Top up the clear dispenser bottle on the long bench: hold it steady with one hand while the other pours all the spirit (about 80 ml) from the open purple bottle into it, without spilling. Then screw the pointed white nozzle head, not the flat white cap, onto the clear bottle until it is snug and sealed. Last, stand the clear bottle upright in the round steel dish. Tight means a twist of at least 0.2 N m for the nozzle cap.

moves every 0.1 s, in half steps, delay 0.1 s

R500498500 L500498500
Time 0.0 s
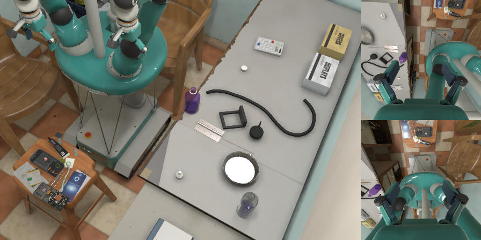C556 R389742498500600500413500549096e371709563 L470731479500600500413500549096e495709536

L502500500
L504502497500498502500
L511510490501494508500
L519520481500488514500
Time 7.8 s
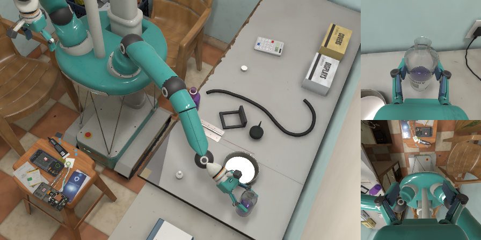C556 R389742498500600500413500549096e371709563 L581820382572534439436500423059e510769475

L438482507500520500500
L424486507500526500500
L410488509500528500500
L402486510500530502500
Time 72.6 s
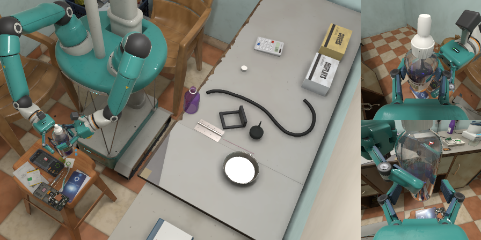C556 R399821441572534440436500423090e350748524 L401809437412534466464500593059e477728485

R448498544 L527496478500490500500
R461496536 L547496461500484500500
R477496524 L567496446500478500500
R490498512 L578496440500476500500
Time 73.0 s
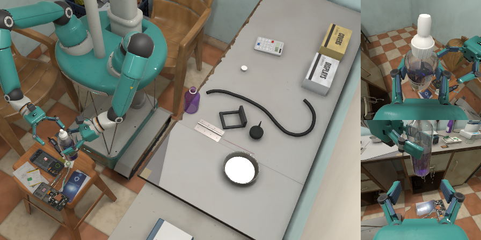C556 R390821449572534440436500423090e343746529 L411809428417534457454500589059e481728486

L584496439500474500500
L591496442500472500500
L594496448500472500500
L596494452498474500500
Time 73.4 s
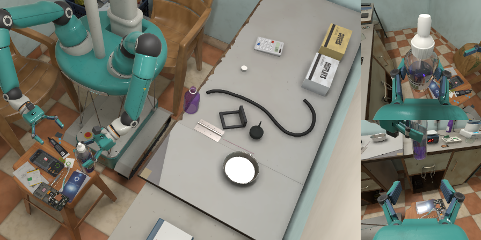C556 R390821449573534440436500423090e342745530 L428809417426534443439500579059e486729487

L597494456500474500500
L599496459500474500500
L600496463500474500500
L601496469500474500500
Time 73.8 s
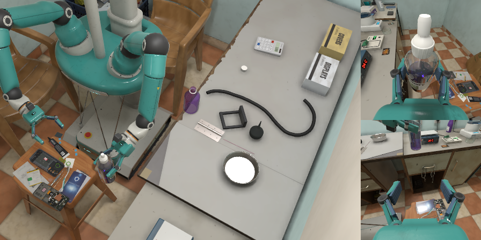C556 R390821449573534440436500423090e342746530 L452809405440534428423500564059e494730489

L603496475500474500500
L604494479500474500500
L604494481500474500500
L605496487500474500500
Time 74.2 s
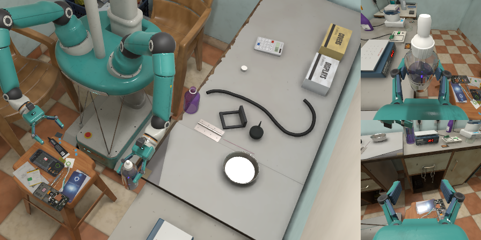C556 R390821449573534440436500423090e342746530 L475809400455534417412500548059e500731491

L608496492500474500500
L609494496500474500500
L607494501500476498500
L606496505500476498500
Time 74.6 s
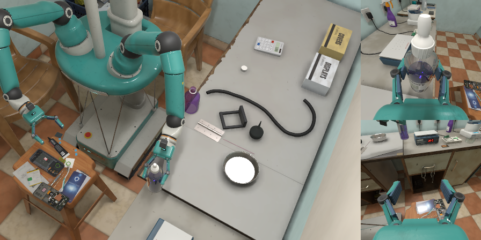C556 R390821449573534440436500423090e342746530 L499808398471534411405500530059e505732494

L606496509500476500500
L605496513500476500500
L606494517498476500500
L604496521500476500500
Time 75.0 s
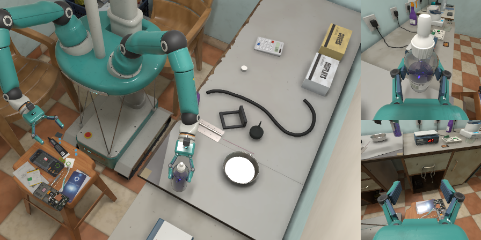C556 R390821449573534440436500423090e342746530 L520808400486534407401500515059e509733496

L605496525500476500500
L601496530500476500500
L600496534500476500500
L600496538500476500500
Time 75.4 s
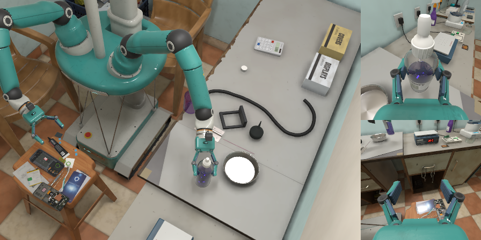C556 R390821449573534440436500423090e342746530 L546808406505534406400500495059e515735500

L599496542500476500500
L598496547500476500500
L596498549500476500500
L588500548500478500500
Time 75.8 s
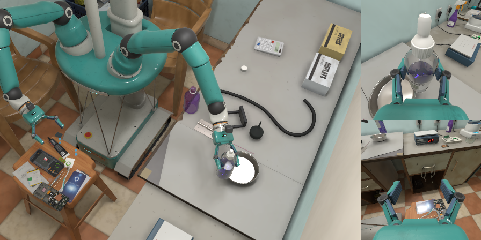C556 R390821449573534440436500423090e342746530 L568808416522534409403500477059e519737504

L577502545500482500500
L560504538500484500500
L538504527500490500500
L520502515500494498500
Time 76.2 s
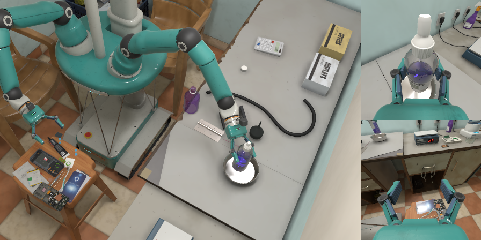C556 R390821449573534440436500423090e342746530 L581810423531534412406499466059e522738506

hold
hold
hold
hold
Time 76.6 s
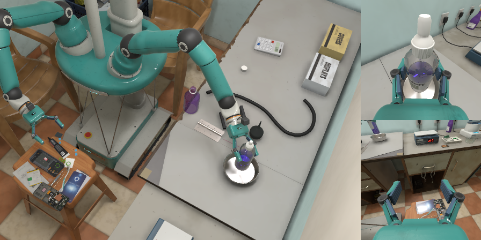C556 R390821449573534440436500423090e343746530 L583810424533534412406500465059e523739506

L500504500
L500514500
L500528500
L500538500
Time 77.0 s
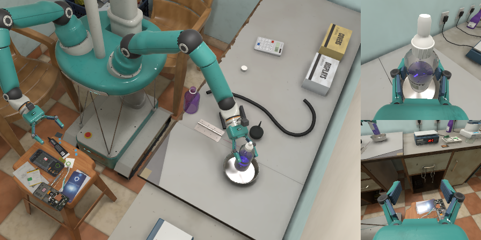C556 R390821449573534440436500423090e342746530 L583814424533534412406500465059e524741505

L500536500
L500530500
L500518502
L498510502500500500537
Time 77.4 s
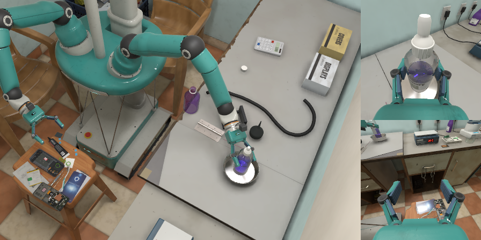C556 R390821449573534440436500423090e343746530 L583821424533534412406500465059e526745503

hold
hold
hold
hold
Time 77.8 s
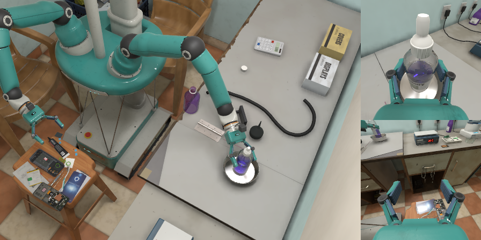C556 R390821449573534440436500423090e342746530 L583822424533534412406500465077e527746503

hold
hold
hold
hold
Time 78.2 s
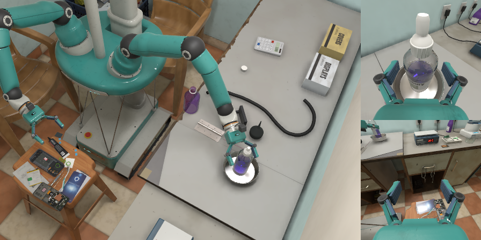C556 R390821449573534440436500423090e342746530 L583822424533534412406500465096e527746503

hold
L497494508
L495490519
L489480538
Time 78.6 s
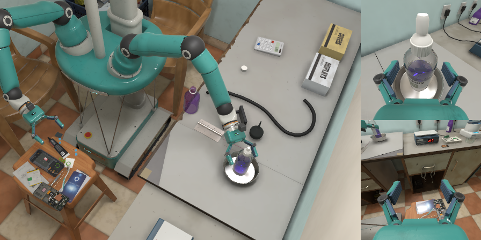C556 R390821449573534440436500423090e342746530 L582821426533534412406500465096e526745504

L481470553
L476458560
L475452562
L479456552
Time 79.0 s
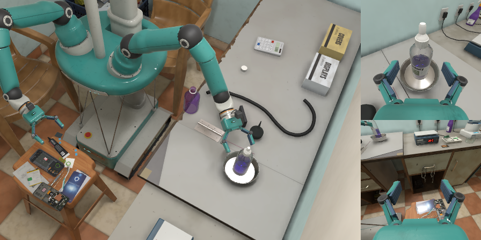C556 R390821449573534440436500423090e342746530 L577813439534534412407500464096e522734511

L485464535
L492478517
L499490506
hold
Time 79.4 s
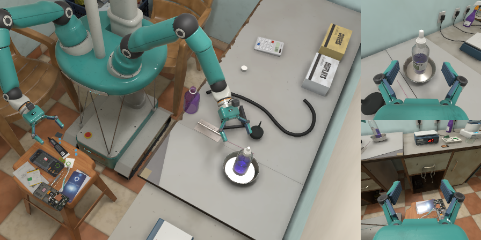C556 R390821449573534440436500423090e342746530 L575808444533534412406500465096e519729514

L500498502
hold
hold
hold
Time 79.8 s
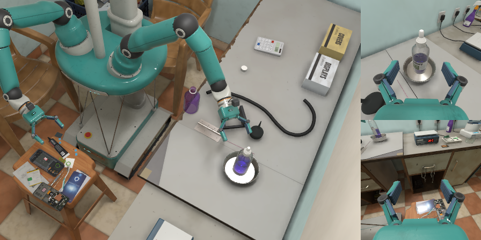C556 R390821449573534440436500423090e342746530 L575808444533534412406500465096e519729515

hold
hold
hold
hold
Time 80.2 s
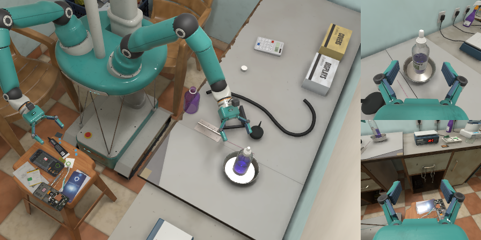C556 R390821449573534440436500423090e342746530 L575808444533534412406500465096e519729515

hold
hold
hold
hold
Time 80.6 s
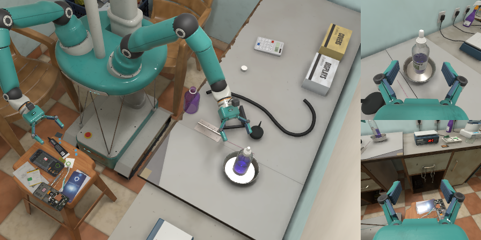C556 R390821449573534440436500423090e343746530 L575808444533534412406500465096e519729515

hold
hold
hold
hold
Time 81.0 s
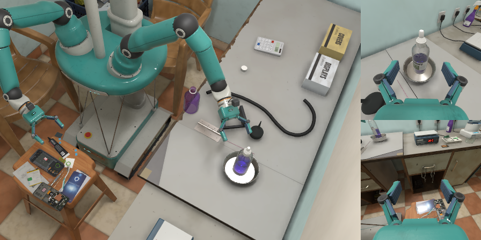C556 R390821449573534440436500423090e343746530 L575808444533534412406500465096e519729515

done
